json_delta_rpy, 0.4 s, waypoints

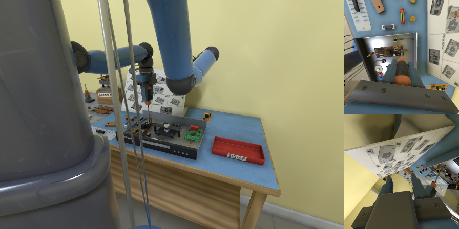R 517 -402 242, 59 54 -60, -75 8 -66, 50. L 438 -216 166, 0 0 -100, 62 -78 0, 30. Base. Camera -338 -132 436, 87 -24 -43, -26 -96 1

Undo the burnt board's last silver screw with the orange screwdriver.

{"right": {"position": {"x": 0.0, "y": -0.1, "z": 0.0}}, "left": {"position": {"x": -0.5, "y": 1.1, "z": -7.5}, "rotation": {"roll": 0.0, "pitch": 0.1, "yaw": -26.0}, "grip": 0.00}, "base": {"forward": -0.1, "left": 0.0, "turn_left": 0.0}}
